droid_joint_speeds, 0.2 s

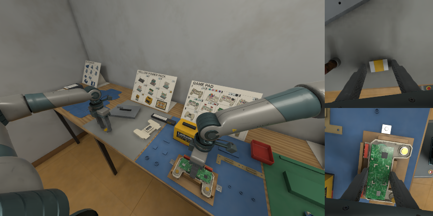R joints 111 13 -115 125 -83 63 25, 424 -7 46, 0 0 -100, -99 16 0, 54. L joints 115 82 -124 102 92 -81 13, 485 588 21, 0 0 -100, -9 -100 0, 62. Torso joints 603. Base. Camera 137 36 544, 77 31 -56, 38 -93 0

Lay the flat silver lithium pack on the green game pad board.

[0.07, 0.12, 0.08, -0.05, 0.14, 0.10, -0.41, 0.58, -0.02, 0.00, 0.00, -0.01, -0.01, 0.02, 0.00, 0.51, 0.000, 0.000, 0.000, 0.00]
